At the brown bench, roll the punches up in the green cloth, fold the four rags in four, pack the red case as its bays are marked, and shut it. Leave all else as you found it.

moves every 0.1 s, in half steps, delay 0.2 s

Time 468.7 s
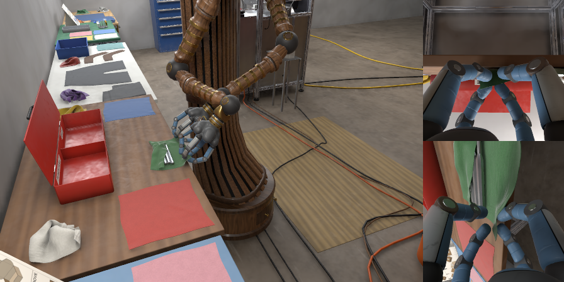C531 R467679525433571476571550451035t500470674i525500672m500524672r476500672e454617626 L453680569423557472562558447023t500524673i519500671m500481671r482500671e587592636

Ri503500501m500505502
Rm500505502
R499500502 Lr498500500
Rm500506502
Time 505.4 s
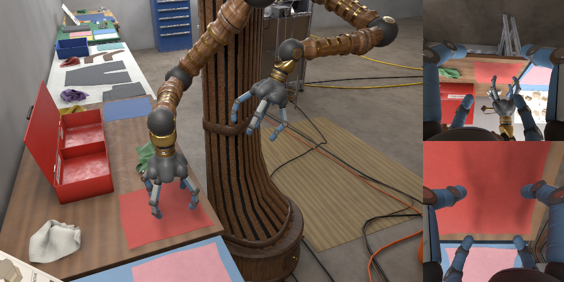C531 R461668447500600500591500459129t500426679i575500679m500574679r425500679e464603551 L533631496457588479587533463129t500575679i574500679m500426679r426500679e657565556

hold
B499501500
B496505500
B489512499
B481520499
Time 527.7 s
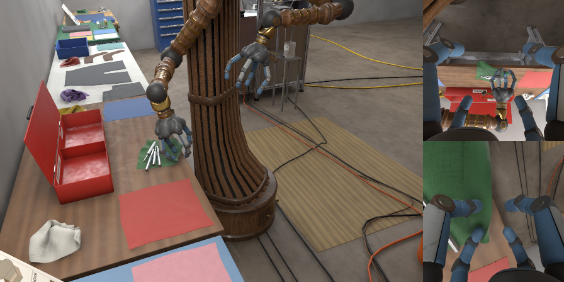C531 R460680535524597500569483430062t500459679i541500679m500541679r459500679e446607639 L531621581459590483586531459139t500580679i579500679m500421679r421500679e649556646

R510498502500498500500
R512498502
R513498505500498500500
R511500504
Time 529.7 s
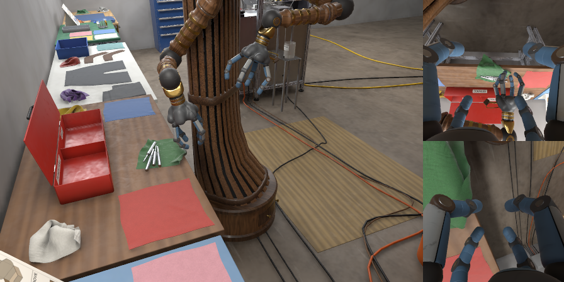C531 R474665536524597503576483437062t500459679i541500679m500541679r459500679e445606637 L531621581459590483586531459139t500580679i579500679m500421679r421500679e649556646

R472518489500512500500t500503499i496500498m500495498r505500498
R472518489498512499500t500501500i498500500m500498500r502500500
R472516489498514499500t500502499i497500499m500497499r504500499
R471516491499514502500t500501501i500500501m500500501r500500501
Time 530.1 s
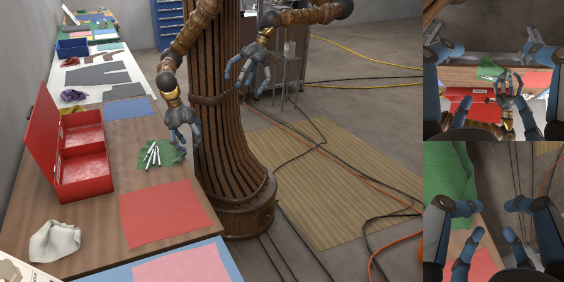C531 R470668534524597502572483433058t500461678i539500678m500539678r461500679e446607637 L531621581459590483586531459139t500580679i579500679m500421679r421500679e649556646

R473516492499512502500t500501500i498500500m500498500r502500500
R476518491500510500500t500505498i493500497m500492497r507500497
R485516494500508500500t500500501i500500501m500501500r499500500
R494516500t500499501i502500501m500503501
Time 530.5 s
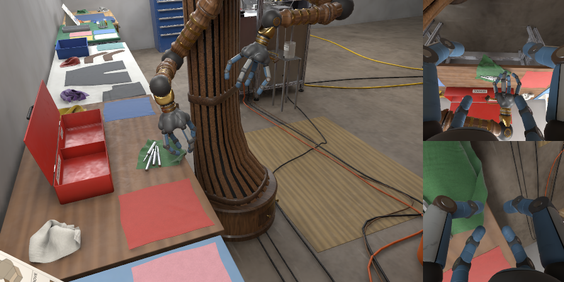C531 R464672532524597499565483426055t500463679i537500678m500537678r463500679e447608636 L531621581459590483586531459139t500580679i579500679m500421679r421500679e649556646

R499516504
R499518504
R499518502
R501516503
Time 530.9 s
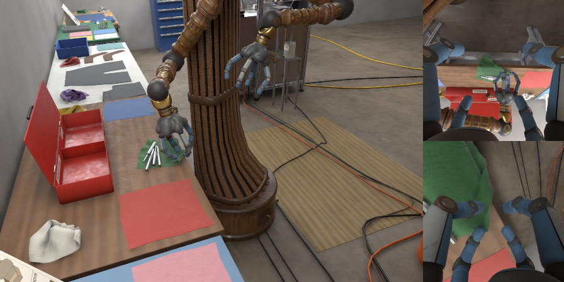C531 R462676530524597499562483424053t500463679i536500678m500536678r464500678e448609636 L531621581459590483586531459139t500580679i579500679m500421679r421500679e649556646

R504508501500498500500
R507500503
R510498502498498499500
R510498502498496499500
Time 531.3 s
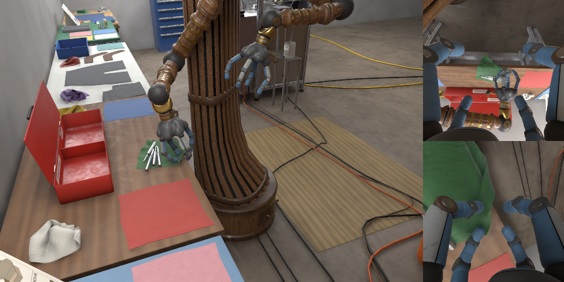C531 R462680530524597499563483424055t500463679i537500679m500537679r463500678e449610636 L531621581459590483586531459139t500580679i579500679m500421679r421500679e649556646

R510498502
R510498502500498500500
R510498502500498500500
R510498502500498500500
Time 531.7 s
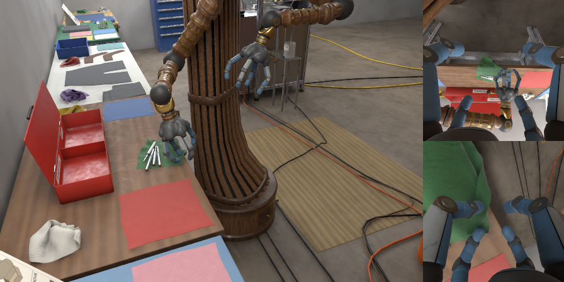C531 R465680530525597499564483425055t500463679i537500679m500537679r463500679e449610636 L531621581459590483586531459139t500580679i579500679m500421679r421500679e649556646

R509498504500498500500
R509500504500496500500
R507500503
R508498501500498500500
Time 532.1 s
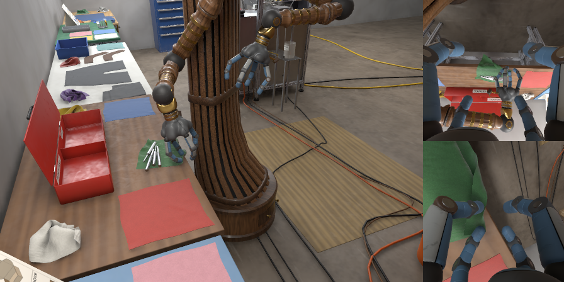C531 R467680530524597499566483426055t500463679i537500679m500537679r463500679e449610635 L531621581459590483586531459139t500580679i579500679m500421679r421500679e649556646

R510498502500498500500
R510498502500498500500
hold
hold
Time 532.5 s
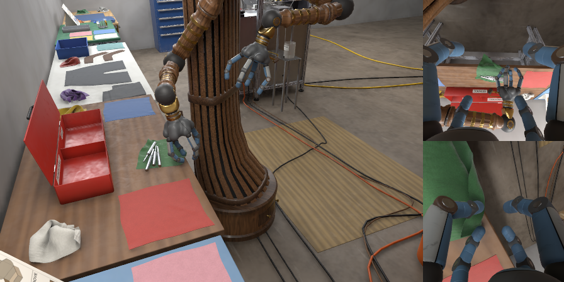C531 R469680530524597500567483428055t500463679i537500679m500537679r463500679e449610635 L531621581459590483586531459139t500580679i579500679m500421679r421500679e649556646

hold
hold
hold
R501500503
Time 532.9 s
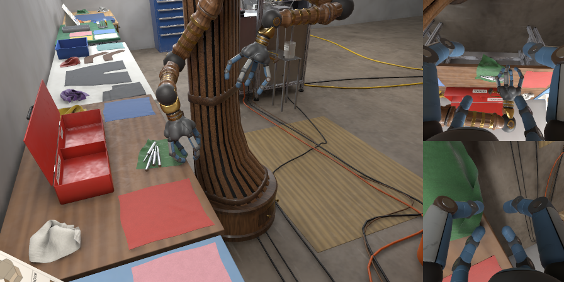C531 R470680530524597500567483428055t500463679i537500679m500537679r463500679e449610634 L531621581459590483586531459139t500580679i579500679m500421679r421500679e649556646

R504500501500498500500
R507498503
R510498502498498499500
R512498502498496499500
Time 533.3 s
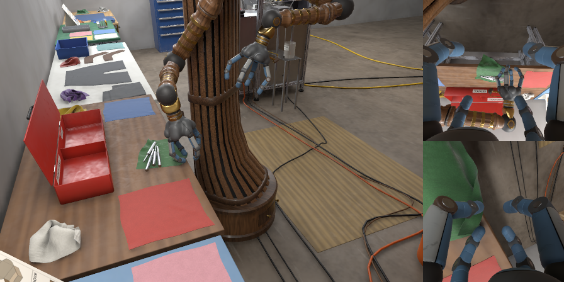C531 R470680530524597500568483428055t500463679i537500679m500537679r463500679e449611634 L531621581459590483586531459139t500580679i579500679m500421679r421500679e649556646

R516496504500496500500
R519496505500496500500
R524496505500496500500
R522492504500496500500
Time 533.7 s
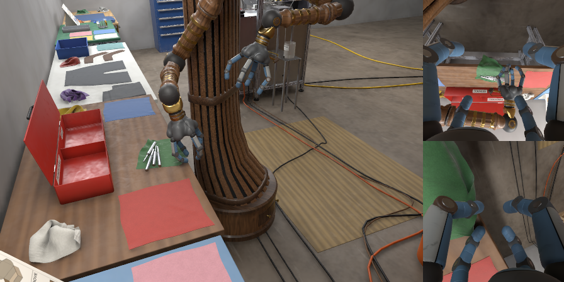C531 R473679530524597500569483430055t500463679i537500679m500537679r463500679e450611634 L531621581459590483586531459139t500580679i579500679m500421679r421500679e649556646

R513470505500494500500
R504448508
R499438508500496500500
R497442507500496500500t500497500i503500500m500503500r497500500
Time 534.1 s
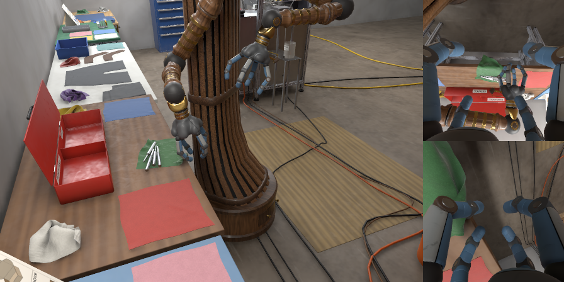C531 R477677531524597501572483433055t500463679i537500679m500537679r463500679e449611633 L531621581459590483586531459139t500580679i579500679m500421679r421500679e649556646

R482460508499496502500t500495500i505500500m500505500r495500500
R463480508500500504500t500497500i503500500m500502500r498500500
R455490507500502506500t500494500i507500500m500506500r494500500
R455492507499502508500t500497500i503500500m500503500r497500500
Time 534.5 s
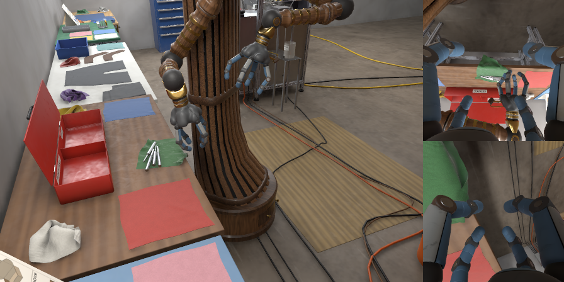C531 R476665532523597501574484435060t500460679i539500679m500540679r461500679e446608634 L531621581459590483586531459139t500580679i579500679m500421679r421500679e649556646

R454490508499500508500t500493500i508500500m500508500r492500500
R454490508499500508500t500498500i502500500m500503500r497500500
R454490508499502508500t500493500i507500500m500507500r493500500
R454492508499502508500t500498500i503500500m500503500r497500500
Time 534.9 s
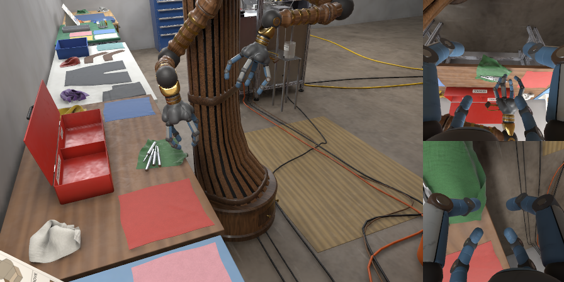C531 R466663533517598501574488434070t500455679i545500679m500545679r455500679e443605635 L531621581459590483586531459139t500580679i579500679m500421679r421500679e649556646

R456492509499500508500t500493500i508500500m500507500r492500500
R456490509499500508500t500498500i502500500m500502500r497500500
R455490507499502508500t500493500i507500500m500507500r493500500
R455490507499502508500t500498500i502500500m500503500r498500500
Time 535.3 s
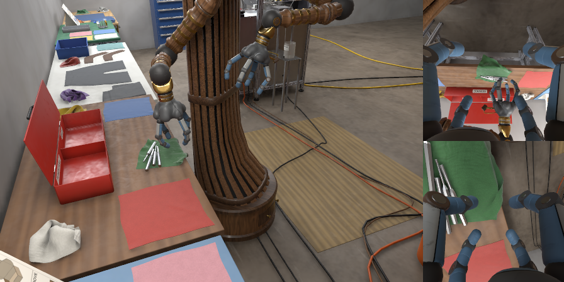C531 R456662534511599501574492434082t500449679i551500679m500551679r449500679e440602637 L531621581459590483586531459139t500580679i579500679m500421679r421500679e649556646

R454490508499502508500t500493500i507500500m500507500r493500500
R454490508501502509500t500498500i502500500m500502500r498500500
R456492509501500509500t500493500i507500500m500507500r493500500
R459492508499500508500t500490500i511500500m500511500r489500500
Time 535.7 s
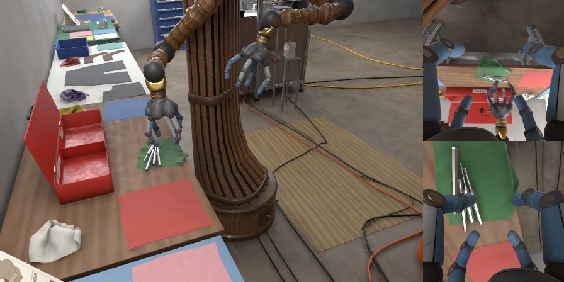C531 R446660535505600500574496433093t500443679i556500679m500556679r444500679e437598639 L531621581459590483586531459139t500580679i579500679m500421679r421500679e649556646

R474494507t500485500i516500500m500516500r484500500
R492496504
R499498502
hold
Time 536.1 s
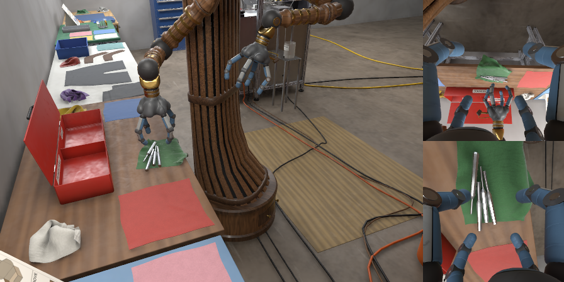C531 R438659536500600500574500432117t500431679i568500679m500568679r432500679e434595640 L531621581459590483586531459139t500580679i579500679m500421679r421500679e649556646

R499500502500502500500i501500500m500501500r499500500
R501506496503514503500i499500500m500499500r501500500e509518482
R502514490507526505500
R503520486509532504500t500504500i494500500m500494500r506500500
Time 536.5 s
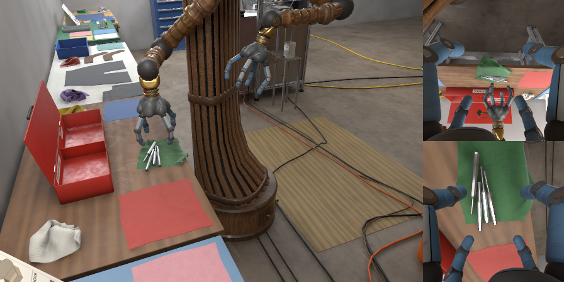C531 R438659536500600500573500432129t500426679i574500679m500574679r426500679e435596640 L531621581459590483586531459139t500580679i579500679m500421679r421500679e649556646

R503520486509534504500t500502500i498500500m500498500r502500500e500510460
R503518486507534505500t500503500i495500500m500495500r505500500e497504463
R502518488507532505500t500501500i501500500m500501500r499500500e491500462
R502518488509532505500i501500500m500501500r499500500e482492461
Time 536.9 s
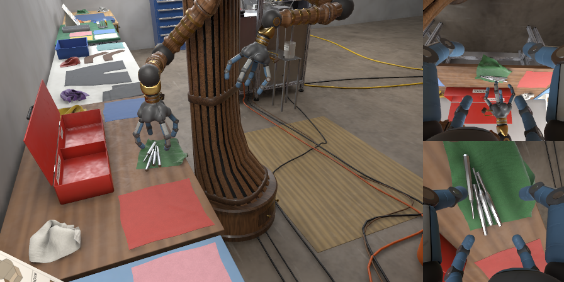C531 R438663533498600507556506417123t500428679i571500679m500571679r429500679e436600633 L531621581459590483586531459139t500580679i579500679m500421679r421500679e649556646

R500518487509532505500i501500500m500501500r499500500e481488459
R500518487507532505500e493496461
R503518486507532503500e497500463
R503516486507532503500t500504500i494500500m500494500r506500500e499504461
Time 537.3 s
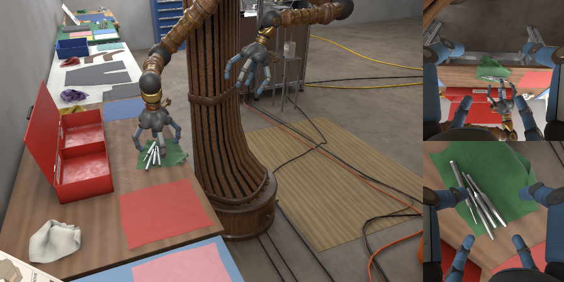C531 R439666531497599513536513408122t500429679i571500679m500571679r429500679e434599625 L531621581459590483586531459139t500580679i579500679m500421679r421500679e649556646

R500516489507528505500t500501500i499500500m500499500r501500500e494500464
R500520496503518503500e491492478
R499522504e490488492
R499522508
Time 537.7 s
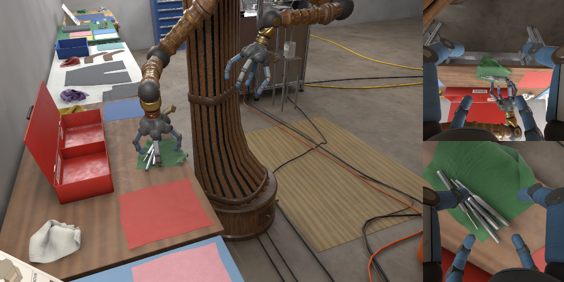C531 R439671527498598520510520403117t500431679i568500679m500568679r432500679e433599617 L531621581459590483586531459139t500580679i579500679m500421679r421500679e649556646

R496520509
R496512516
R496502522
R495498526
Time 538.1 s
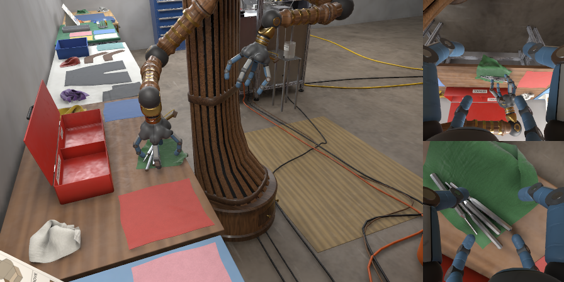C531 R439676528498598521507521402120t500430679i570500679m500569679r430500679e432598617 L531621581459590483586531459139t500580679i579500679m500421679r421500679e649556646

R494498528
R496498528
R494498528
R493500530
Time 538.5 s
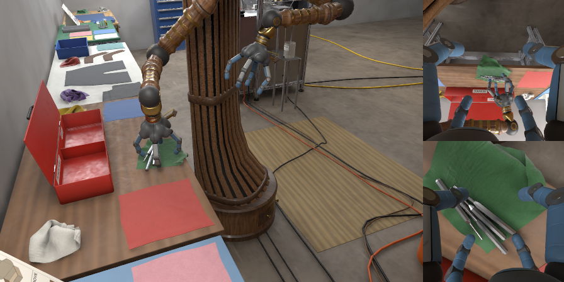C531 R438677533498598520507520402120t500430679i570500679m500570679r430500679e433598622 L531621581459590483586531459139t500580679i579500679m500421679r421500679e649556646

R494498528
R492498527
R493496525
R497488514
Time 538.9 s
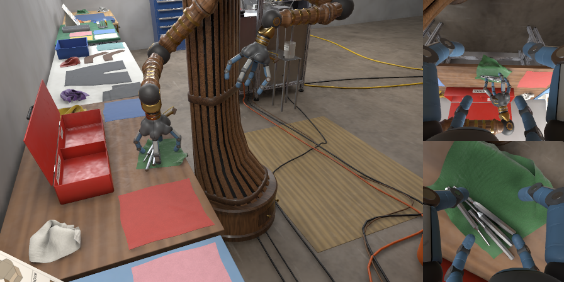C531 R437677538498598520507520402120t500430679i570500679m500570679r430500679e433598628 L531621581459590483586531459139t500580679i579500679m500421679r421500679e649556646

R500478500
R502474494
R500476489
R493486474
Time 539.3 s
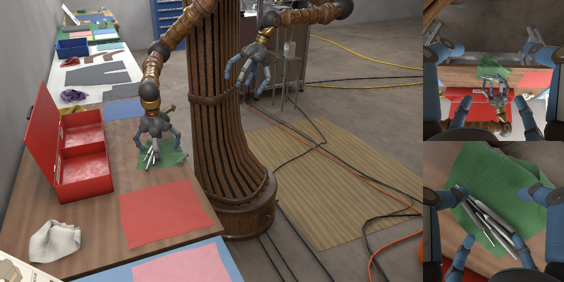C531 R436674541498598520507520402120t500430679i570500679m500570679r430500679e433597630 L531621581459590483586531459139t500580679i579500679m500421679r421500679e649556646

R483494460
R481500453
R481502454
R488510474
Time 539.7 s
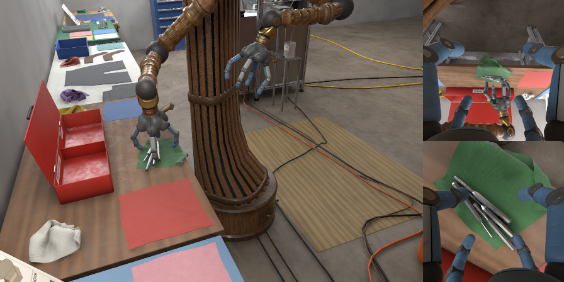C531 R435671535498598521507521402120t500430679i570500679m500570679r430500679e431596624 L531621581459590483586531459139t500580679i579500679m500421679r421500679e649556646

R495518496
R499522508
R500520511
R498512516500500500500
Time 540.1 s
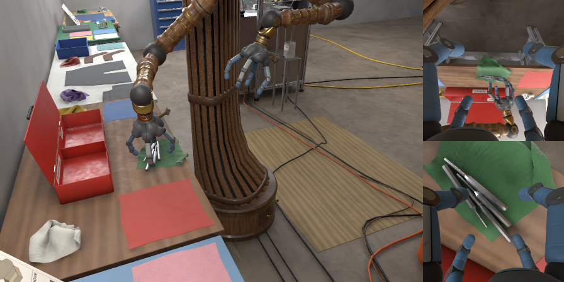C531 R432674528499598521507521403120t500430679i570500679m500570679r430500679e430596618 L531621581459590483586531459139t500580679i579500679m500421679r421500679e649556646

R497502520
R496498516
hold
hold
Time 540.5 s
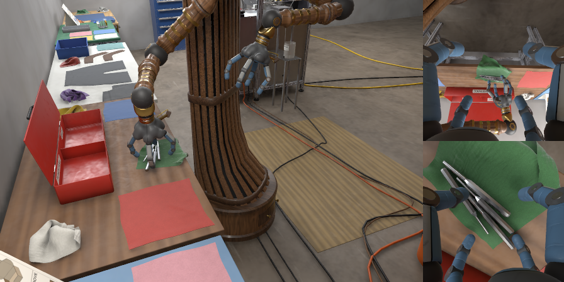C531 R432677531499598521507521402120t500430679i570500679m500570679r430500679e431597620 L531621581459590483586531459139t500580679i579500679m500421679r421500679e649556646

hold
hold
hold
R499498504
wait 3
R498498512
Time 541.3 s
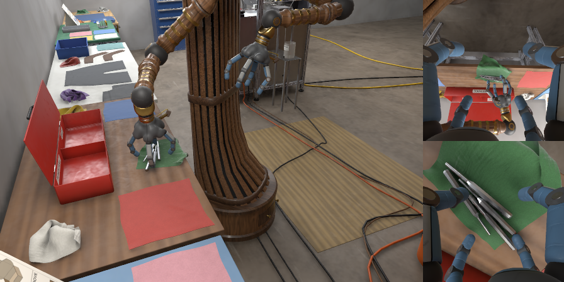C531 R432677532498598521507521403120t500430679i570500679m500570679r430500679e431596621 L531621581459590483586531459139t500580679i579500679m500421679r421500679e649556646

R498498523
R497498526
R498498527m500499500
R497498526
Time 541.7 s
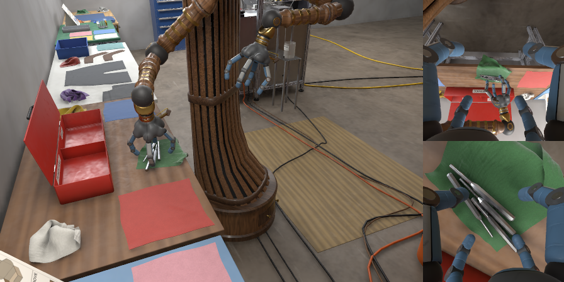C531 R431677535498598521507521402121t500430679i570500679m500570679r430500679e431596623 L531621581459590483586531459139t500580679i579500679m500421679r421500679e649556646

R497500525
R497500525
R499496525
R499488515m500498500
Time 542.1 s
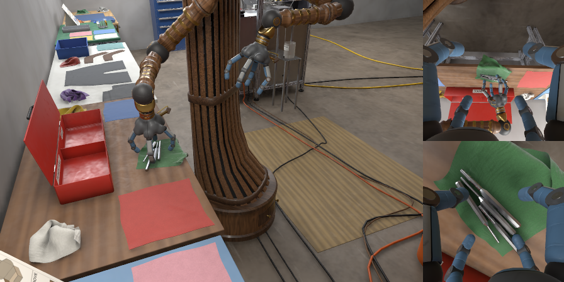C531 R431677540498598521507521402121t500430679i570500679m500570679r430500679e432596628 L531621581459590483586531459139t500580679i579500679m500421679r421500679e649556646

R500478500
R498474493m500499500
R497476486
R489486455m500501500
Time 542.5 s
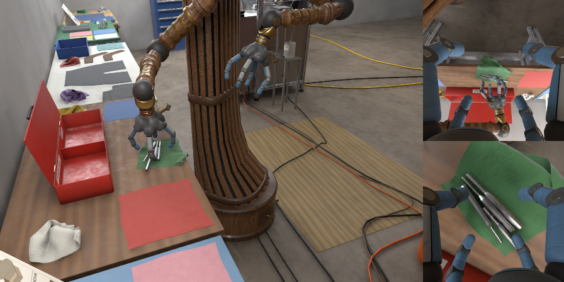C531 R431674542498598521507521402120t500430679i570500679m500569679r430500679e432595631 L531621581459590483586531459139t500580679i579500679m500421679r421500679e649556646

R479494424
R477500408
R475502412
R485508449
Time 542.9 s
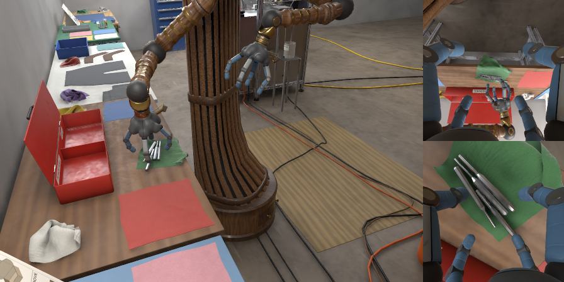C531 R428671529499598521507521403120t500430679i570500679m500570679r430500679e429594621 L531621581459590483586531459139t500580679i579500679m500421679r421500679e649556646

R495516490
R499520508
R498520512
R498514516
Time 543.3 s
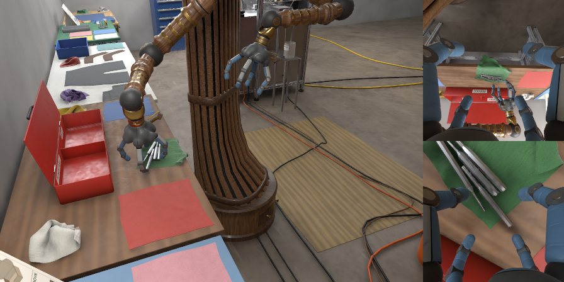C531 R425674520499598522507522403120t500430679i570500679m500570679r430500679e428593609 L531621581459590483586531459139t500580679i579500679m500421679r421500679e649556646

R500506522
R501500526
R500498530
R500496530
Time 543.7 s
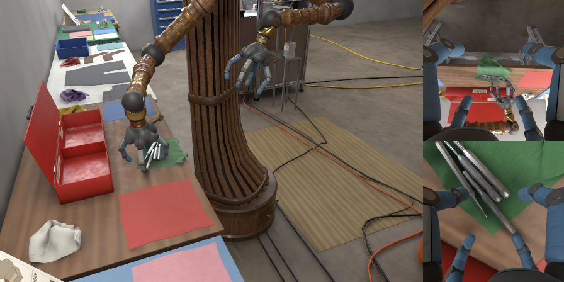C531 R425677523498598521507521402120t500430679i570500679m500570679r430500679e429594612 L531621581459590483586531459139t500580679i579500679m500421679r421500679e649556646

R500498528m500499500
R500498528
R500498528
R500500528m500498500
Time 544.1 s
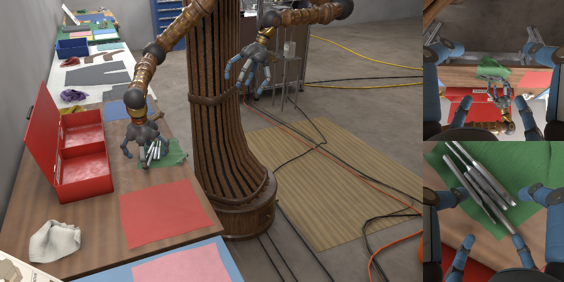C531 R426677529498598521507521402121t500430679i570500679m500571679r430500679e429595617 L531621581459590483586531459139t500580679i579500679m500421679r421500679e649556646

R500498528
R498498527
R498498527
R500498528
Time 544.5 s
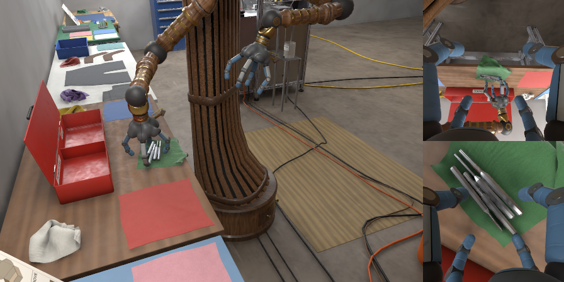C531 R426677535498598521507521402121t500430679i570500679m500570679r430500679e430595623 L531621581459590483586531459139t500580679i579500679m500421679r421500679e649556646

R499498525
R499488515
R499478502
R498474493
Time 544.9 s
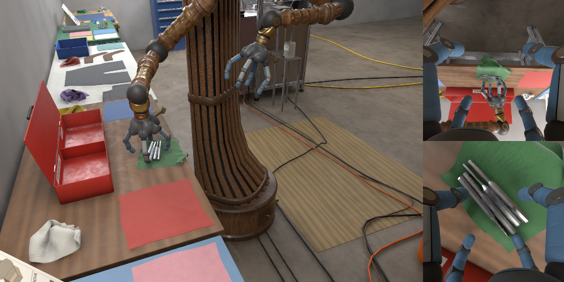C531 R426676540498598521507521402120t500430679i570500679m500570679r430500679e431595628 L531621581459590483586531459139t500580679i579500679m500421679r421500679e649556646

R498476493m500501500
R500484496
hold
hold
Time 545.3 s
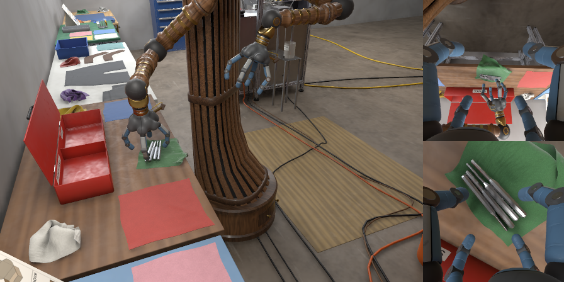C531 R426671538498598521507521403120t500430679i570500679m500569679r430500679e429594627 L531621581459590483586531459139t500580679i579500679m500421679r421500679e649556646

hold
R502500507496486499500t500502500i496500500m500496500r504500500
R504502512493472497500t500505499i492500499m500492499r508500499
R503500514491468496500t500502500i498500500m500498500r502500500
R504500512491468495500t500505499i494500499m500494499r506500499
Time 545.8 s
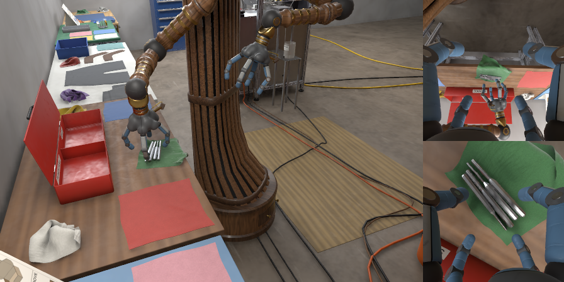C531 R426671538498598520511520403119t500430679i569500679m500569679r431500679e429593628 L531621581459590483586531459139t500580679i579500679m500421679r421500679e649556646

R504502512491468495500t500500501i502500500m500502500r498500500
R505502510491468495500t500501500i501500500m500501500r499500500
R504502512491470496500r498500501e508500529
R504502512491470496500t500501500i500500501m500500501r500500501e520516531
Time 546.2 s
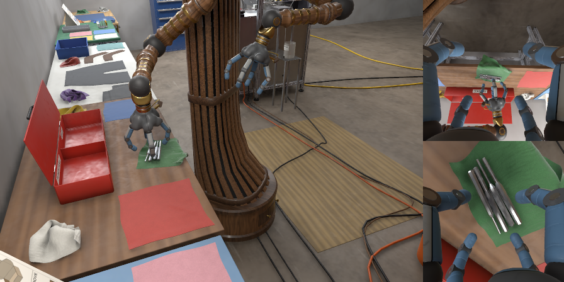C531 R427672540497599513536513408109t500435679i563500678m500564678r437500678e428590635 L531621581459590483586531459139t500580679i579500679m500421679r421500679e649556646

R506502513491468495500e519512530
R503500514491468495500t500501500i498500500m500498500r502500500e517510528
R504500512491470496500t500504499i495500499m500495499r505500499e526516529
R505504510493472497500t500501500i499500500m500498500r502500500e530522524
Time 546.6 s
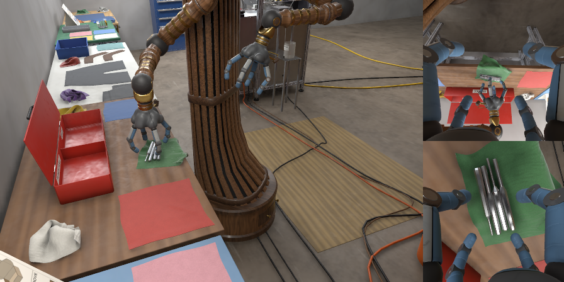C531 R428673542498600506557506418111t500435679i565500679m500565679r435500679e430591642 L531621581459590483586531459139t500580679i579500679m500421679r421500679e649556646

R502514507494482498500e521518512
R499524504t500500501i501500500e511512500
R499528502500500500500e507510494
R499526502t500501500
